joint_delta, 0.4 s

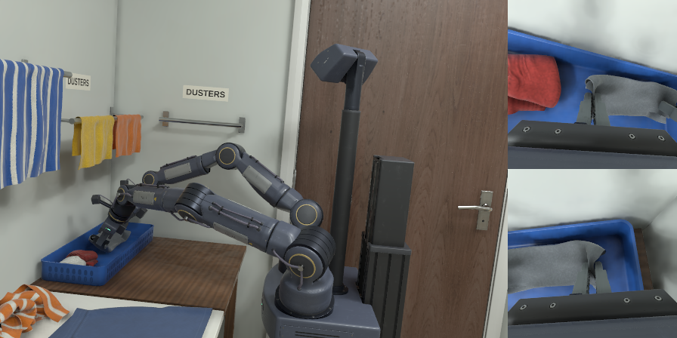R joints 3 56 -15 54 3 37 -14, 746 -314 57, 53 3 -85, 0 -100 -3, 9. L joints -19 82 28 30 -54 48 45, 745 -134 56, 53 -27 -80, 0 -95 32, 4. Torso joints 420. Base. Camera 131 1373 552, 8 -99 -13, -99 -9 8

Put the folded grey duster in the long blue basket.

R511525505484502495497491 L502531504466509498479497 B500500500
